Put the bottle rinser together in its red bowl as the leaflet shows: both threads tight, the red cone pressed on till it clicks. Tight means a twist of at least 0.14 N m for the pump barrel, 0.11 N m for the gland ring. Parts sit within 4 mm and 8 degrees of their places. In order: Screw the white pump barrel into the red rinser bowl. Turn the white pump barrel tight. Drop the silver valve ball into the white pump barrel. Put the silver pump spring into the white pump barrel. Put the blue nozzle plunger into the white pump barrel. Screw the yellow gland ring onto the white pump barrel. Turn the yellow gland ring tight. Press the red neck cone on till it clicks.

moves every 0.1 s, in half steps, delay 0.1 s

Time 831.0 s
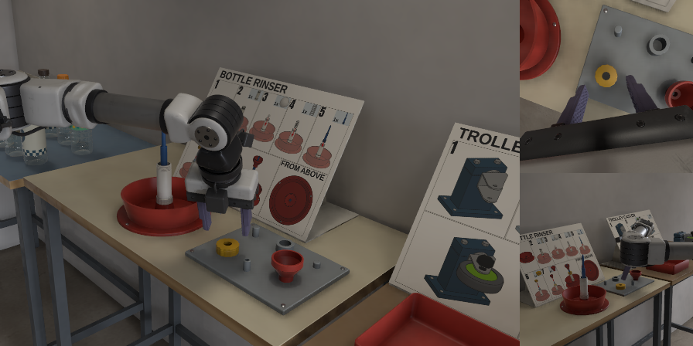C522 R494612451508593537598500479060e401558452

R503544514
R503538512
R501532510
R500518504
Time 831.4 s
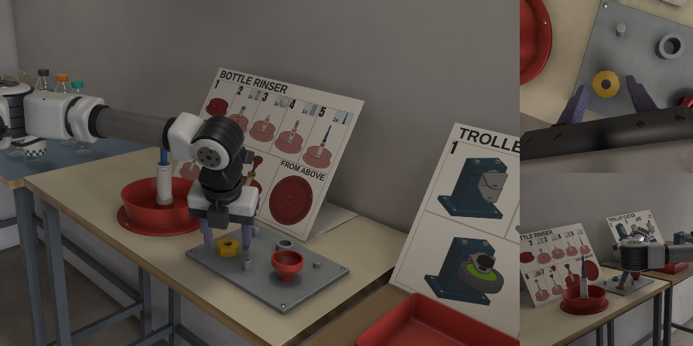C522 R494620454508593537598500479060e401562452

R500506502
hold
R500500500500500500470
hold
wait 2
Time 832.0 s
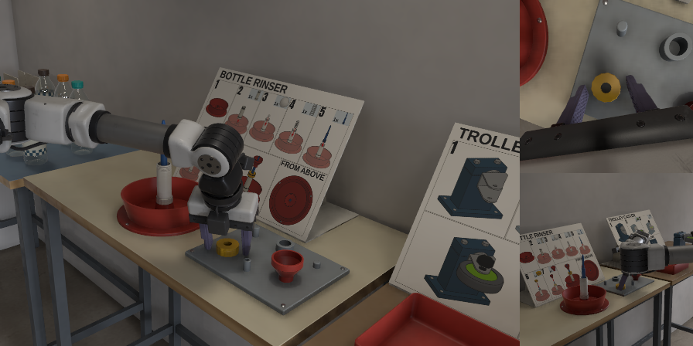C522 R494622454508593537598500479060e401563452

hold
hold
hold
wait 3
R500480500
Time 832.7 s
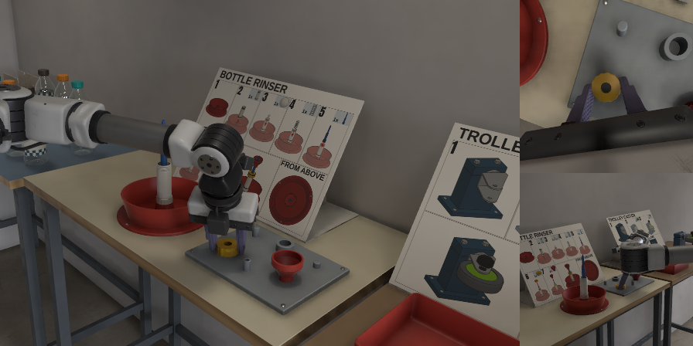C522 R494622454508593537598500479041e401563452

R498458504
R487432515500492500500
R475418527500480500500
R464410540500468500500
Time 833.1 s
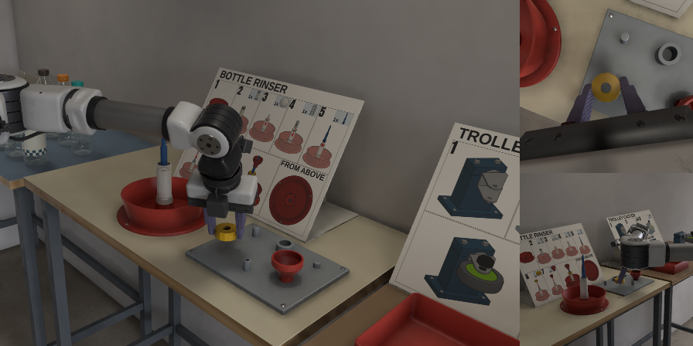C522 R491607458505593537599499488041e399557451

R459412548500462500500
R455414553500458500500e479426487
R453416555500458502500e481422485
R451418555500458502500e479416479
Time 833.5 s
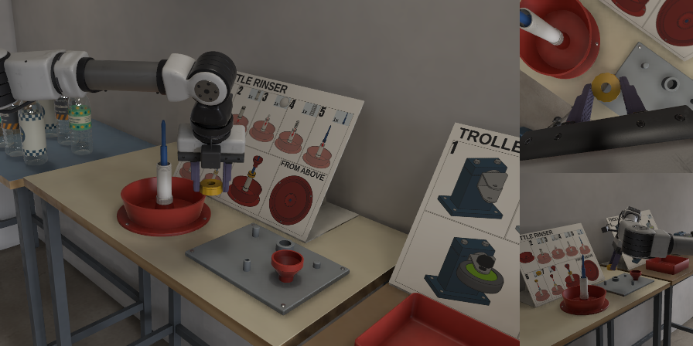C522 R481590468494593537599500516041e395544449

R449424557500458500500e481424477
R447426561502458500500
R445426561500458500500
R443430563500458500500
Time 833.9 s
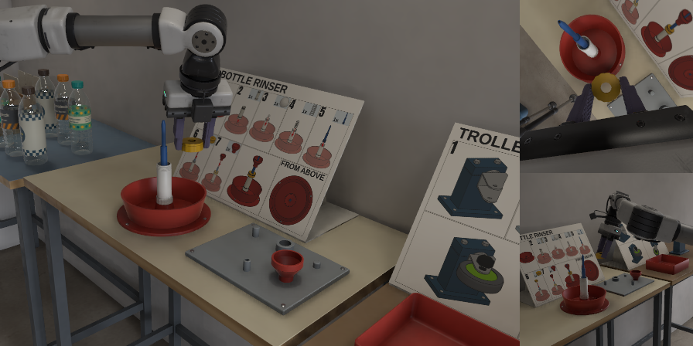C522 R470575480484593533589499545041e391531445

R444436565500460500500
R445450563502468502500
R453470555502478502500
R468494538502488500500
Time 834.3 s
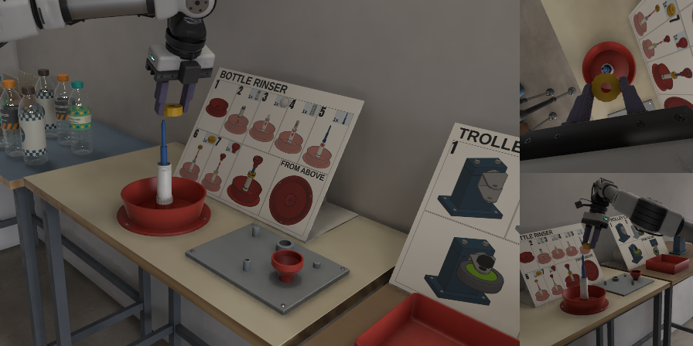C522 R461566491477593530579499561041e390527443

R481512521500494500500
R492516508
hold
hold
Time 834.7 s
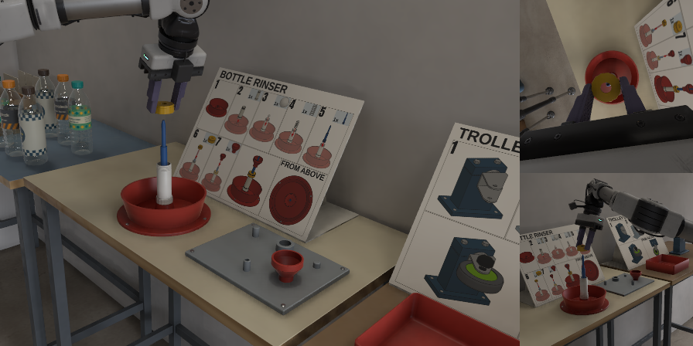C522 R458568494476593530577499563041e389528443

hold
R500514500
R500530500
R500546500
R500554500500502500500
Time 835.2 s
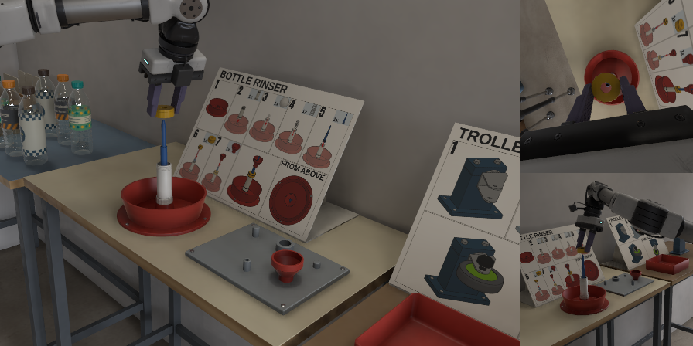C522 R458572494477593530577499563041e388530444

R500562500
R500564498
R500552498
R500536500
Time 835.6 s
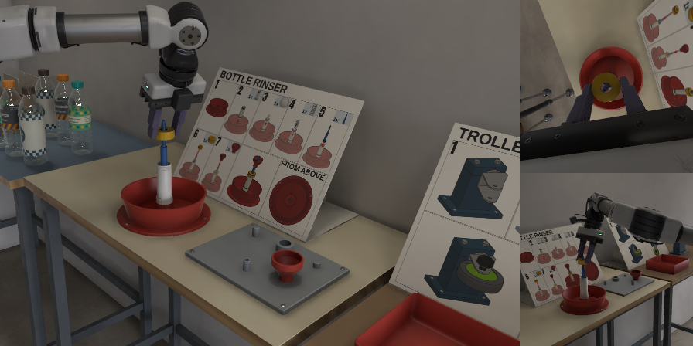C522 R458586494477593530578499563041e387536445

R500518500
hold
hold
hold
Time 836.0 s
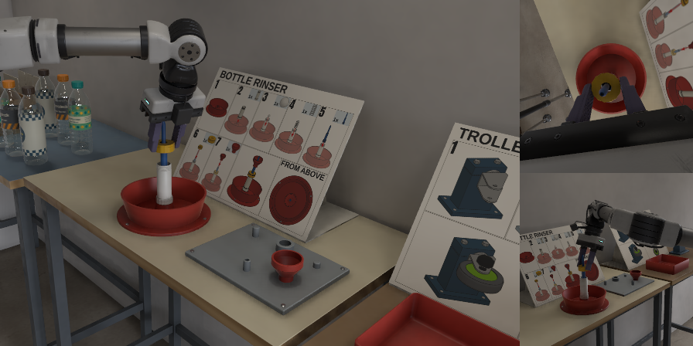C522 R458588494477593530578499563041e387537445

R500504500
R500510500
R500520500
R500526502
R500532502
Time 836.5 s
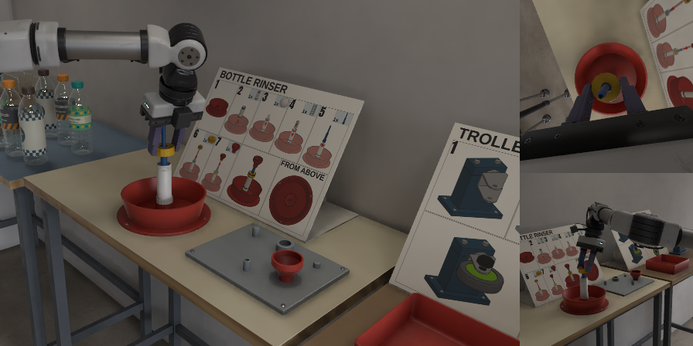C522 R458591494477593530578499563041e386538446

R500532502
R500530500
R502524500
R500516500
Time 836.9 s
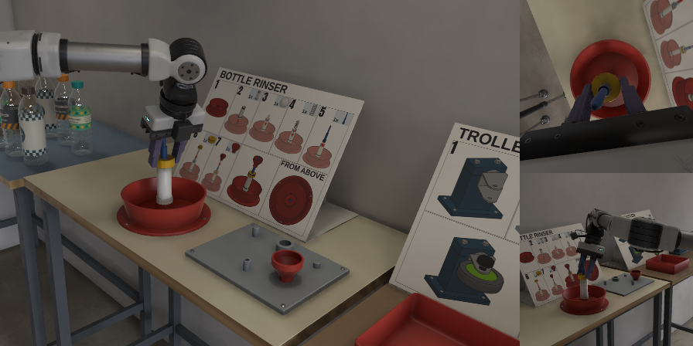C522 R458597494477593530578499563041e386541446

hold
hold
R500506500500526500500
R500502500500554500500
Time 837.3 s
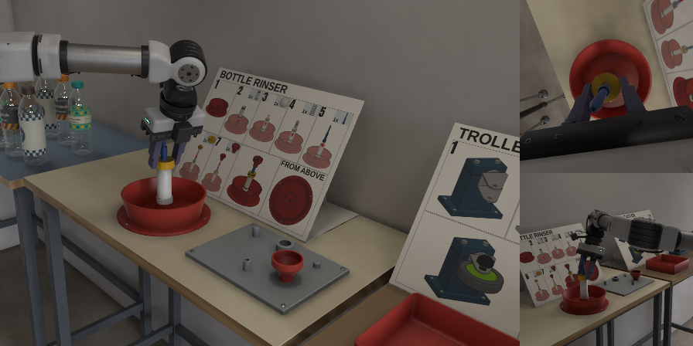C522 R458597494478592531581499558041e385541446

R500502500500578500500
R502502500500588500500
R502502500500594500500
R502502500498596500500
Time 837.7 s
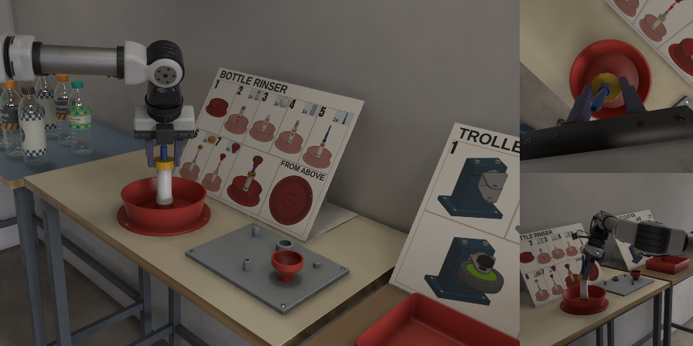C522 R458597494502592539600500496041e374543442

R500502500500596500500
R500502500500594500500
R500502500500594500500
R500502500500594500500
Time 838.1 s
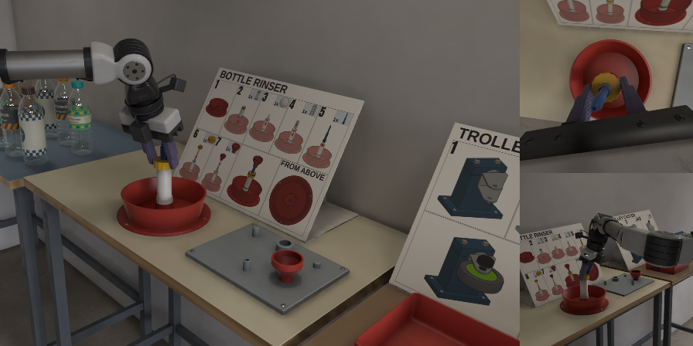C522 R459597494522592532581501442041e363549438

R500502500500594500500e486546497
R500502500500594502500
R500502500500594502500
R500502500500594502500
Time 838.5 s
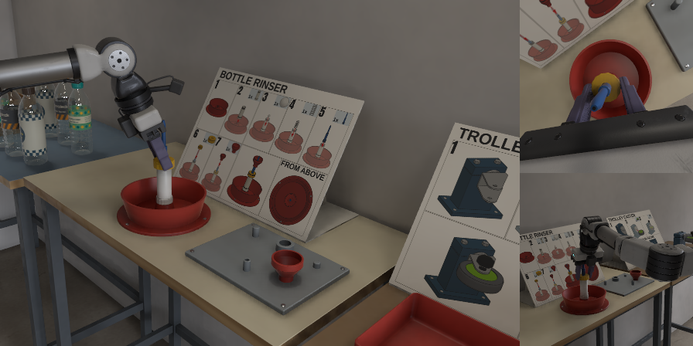C522 R459597494537593509521501402041e362557438

R500502500500594500500
R500502502500594500500
R500502502502594500500
R498502502502594500500
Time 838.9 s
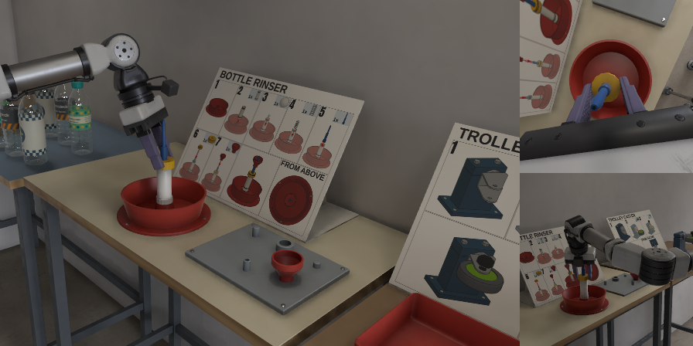C522 R459597494535593487464501407041e371561443

R498502502502592502500
R500502502502592502500
R500502502502594502500e571472522
R500502502502594500500e567444516
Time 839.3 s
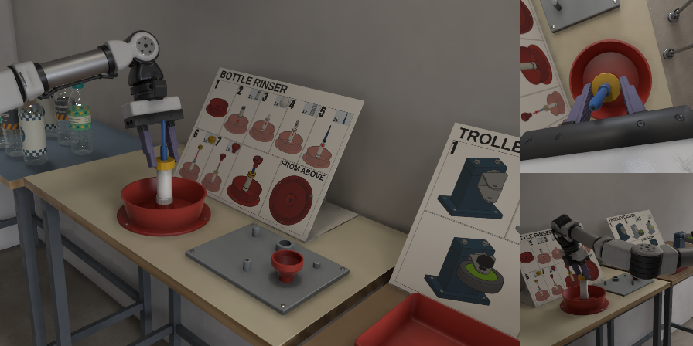C522 R458598494520593469415500448041e384558448

R500502502502594500500e565426508
R500502502502594500500e566430504
R500502502502594500500e564440500
R500502502502592500500
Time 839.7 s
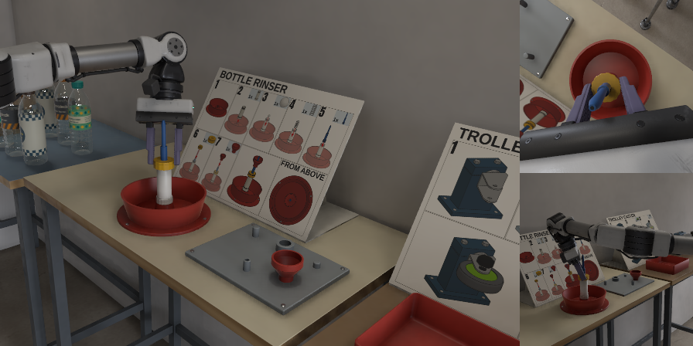C522 R458598493493593464402500519041e398545450

R502502502502582500500
R502502502502566500513
R502502502502540500500
hold
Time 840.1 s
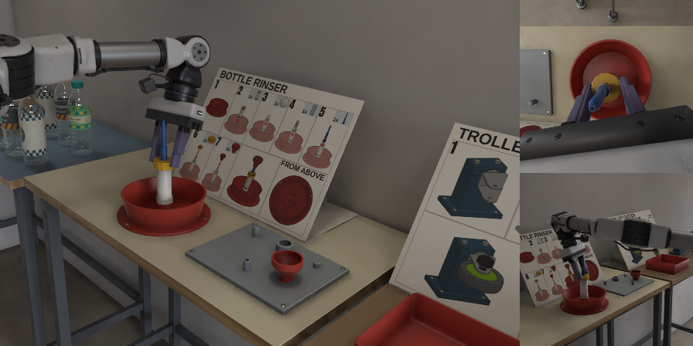C522 R458598494479593469416499554041e404543450

hold
hold
hold
R500500500500496500500
R500498500500476500500
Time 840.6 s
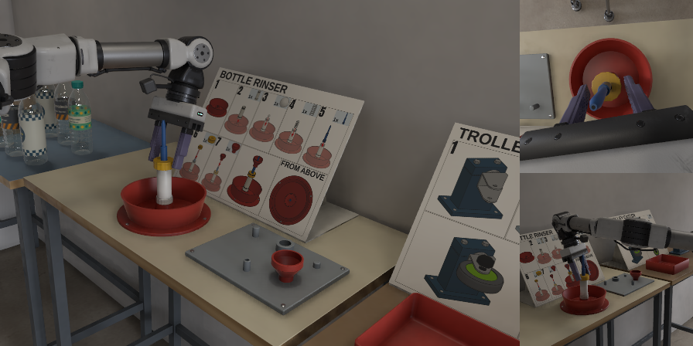C522 R458598494480593469416499554054e404543450

R500498500500450498500
R500498500500428498500
R500500502500418500500e460498494
R500500500500412500500
